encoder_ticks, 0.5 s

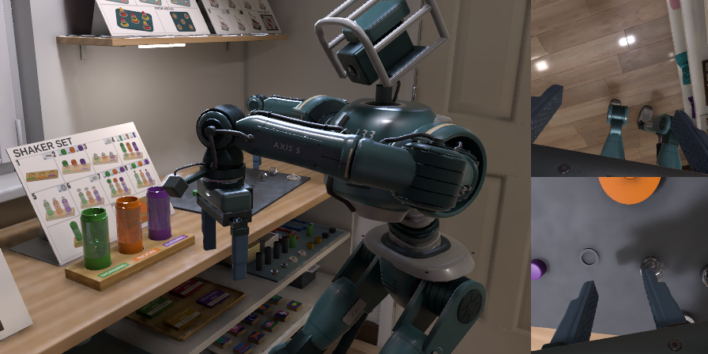R joints 94 141 -89 91 88 -94 -16, 4 -680 81, 1 1 -100, -56 -83 -1, 46. L joints 107 41 -93 88 103 -98 47, 502 212 199, 0 0 -100, 0 -100 0, 110. Torso joints 273. Base. Camera 799 933 558, -44 -85 -28, -89 45 1
3118,3649,1034,3087,3044,983,1870,46,3267,2513,985,3047,3216,930,2588,110,273,0,0,2048

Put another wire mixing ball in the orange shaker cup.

3119,3645,1016,3000,3033,1005,1788,46,3267,2513,986,3047,3216,929,2588,110,273,0,0,2048
